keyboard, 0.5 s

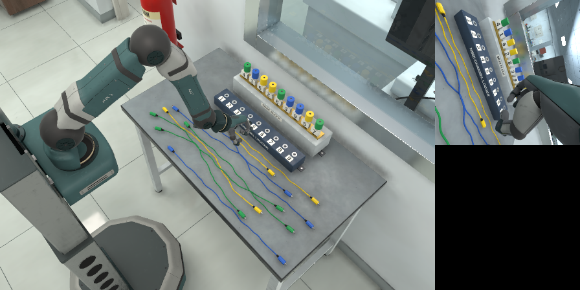R 86 1162 822, 39 89 -26, 63 -5 78, 11, tips 17 28 106, 18 65 107, 6 44 74. Base. Camera 2125, -1 82 57, 100 1 0

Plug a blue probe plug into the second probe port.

> d75 f38 s86 k3 e6 l2 x1
